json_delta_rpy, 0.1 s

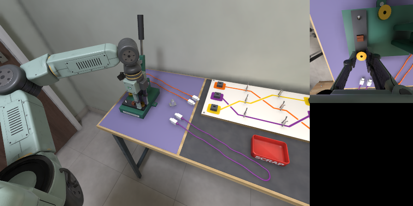R 638 -105 866, 0 0 -100, 95 -32 0, 24. Camera 203 -301 1328, 67 21 -71, 18 -98 -11

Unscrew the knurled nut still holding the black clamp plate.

{"arm": {"rotation": {"roll": 0.0, "pitch": 0.0, "yaw": -11.4}, "grip": 0.29}}
